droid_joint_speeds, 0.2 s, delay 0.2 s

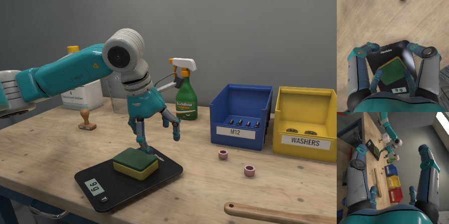R joints 34 40 -14 122 115 -58 30, 361 -77 1192, -7 99 -7, 92 10 38, 126, tips 0 -73 123, 72 0 123, 0 72 123, -72 0 123. L joints 13 70 -2 118 -116 98 -15, 404 470 999, 27 11 -96, 70 -71 12, 79, tips 0 47 123, 45 0 123, 0 -45 123, -47 0 123. Torso joints 498. Camera 273 -27 1253, 29 89 -36, 94 -33 -6

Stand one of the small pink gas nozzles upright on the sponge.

[0.00, 0.00, 0.00, 0.00, 0.00, 0.00, 0.00, 0.00, 0.000, 0.000, 0.000, 0.000, 0.000, 0.000, 0.000, 0.000, 0.000, 0.000, 0.000, 0.000, 0.57, -0.44, -0.42, -0.72, -0.44, -0.13, 0.25, 0.53, 0.000, -0.018, 0.000, 0.000, 0.000, 0.000, 0.000, 0.005, 0.000, -0.005, 0.000, 0.000, -0.001]
